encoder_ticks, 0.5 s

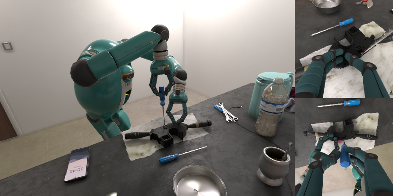R joints 79 82 -40 106 100 -107 -167, 441 -332 205, 1 0 -100, -85 -52 -1, 10, tips 0 -14 145, 12 12 145, -12 14 146. L joints 100 2 -78 46 -68 41 -128, 496 -313 58, 1 -72 -69, -100 -1 0, 3, tips 0 10 146, 12 -9 146, -12 -9 146. Torso joints 457. Camera 582 -973 493, -28 86 -42, 96 28 -8
2942,2982,1593,3252,3182,834,151,10,0,-14,145,12,12,145,-12,14,146,3184,2066,1162,2577,1270,2519,593,3,0,10,146,12,-9,146,-12,-9,146,457

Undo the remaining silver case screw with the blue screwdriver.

2968,2994,1560,3254,3192,845,648,0,0,9,134,12,-5,138,-12,-8,135,3185,2066,1160,2578,1270,2522,596,3,0,10,145,12,-10,146,-12,-9,147,456
